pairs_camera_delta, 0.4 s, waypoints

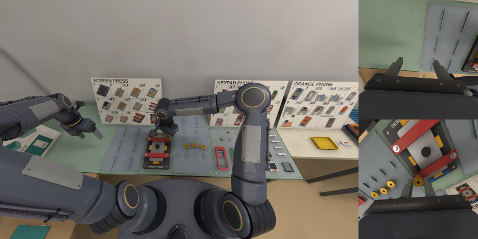R -64 94 672, 0 62 78, -86 -40 32, 29. L -442 85 599, 0 62 78, 100 3 -2, 82. Base. Camera 665, 0 -62 -79

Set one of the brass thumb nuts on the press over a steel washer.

R: position x=-1 y=+7 z=+9 rotation rx=+0.0 ry=+0.1 rz=+0.0 grip=-6 | L: position x=+0 y=+0 z=+0 | base forward=+0 left=+0 turn_left=+0.0
